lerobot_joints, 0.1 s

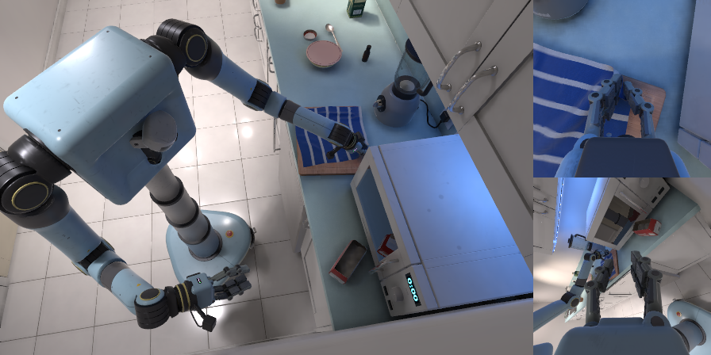R joints 2 9 121 -118 74 13, 454 -90 312, 48 80 -36, 29 -53 -79, 30. L joints 12 29 66 -3 -55 55, 493 604 48, 36 51 -78, 81 -59 -1, 3. Torso joints 697. Camera 592 -163 1147, -28 36 -89, 81 59 -2
{"right_j1.pos": 1.8, "right_j2.pos": 9.0, "right_j3.pos": 121.0, "right_j4.pos": -118.1, "right_j5.pos": 74.2, "right_j6.pos": 13.3, "right_grip.pos": 29, "left_j1.pos": 11.9, "left_j2.pos": 29.4, "left_j3.pos": 66.0, "left_j4.pos": -2.6, "left_j5.pos": -54.9, "left_j6.pos": 54.6, "left_grip.pos": 3, "t1.pos": 696.9}

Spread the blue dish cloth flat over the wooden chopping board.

{"right_j1.pos": 1.8, "right_j2.pos": 9.0, "right_j3.pos": 120.9, "right_j4.pos": -118.1, "right_j5.pos": 74.2, "right_j6.pos": 13.3, "right_grip.pos": 29, "left_j1.pos": 12.4, "left_j2.pos": 29.1, "left_j3.pos": 65.6, "left_j4.pos": -2.9, "left_j5.pos": -55.0, "left_j6.pos": 54.5, "left_grip.pos": 6, "t1.pos": 696.9}
